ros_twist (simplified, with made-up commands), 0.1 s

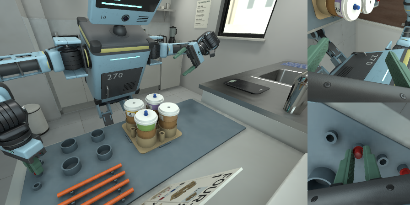R 424 -466 37, 0 0 -100, -80 -60 -1, 16. L 381 206 276, -16 -83 -54, -23 -50 84, 97. Base. Camera 883 -322 446, -71 51 -48, 58 82 1

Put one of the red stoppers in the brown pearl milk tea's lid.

right_twist: {linear: {x: 0.000, y: 0.000, z: 0.000}, angular: {x: 0.00, y: 0.00, z: 0.00}}
right_gripper: {position: 0.007}
left_twist: {linear: {x: 0.000, y: 0.000, z: 0.000}, angular: {x: 0.00, y: 0.00, z: 0.00}}
left_gripper: {position: 0.097}
cmd_vel: {linear: {x: 0.000, y: 0.000}, angular: {z: 0.00}}
